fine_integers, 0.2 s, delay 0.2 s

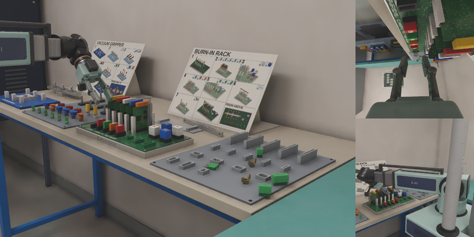R 567 35 127, 0 -73 -68, 100 -5 5, 35. Base. Camera -149 -1077 390, 67 70 -25, 73 -69 0
56748,3479,12665,17895,16702,-7261,3495,0,0,0

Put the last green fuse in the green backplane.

57622,-7408,12040,21225,14787,-4810,4599,-22,6,0
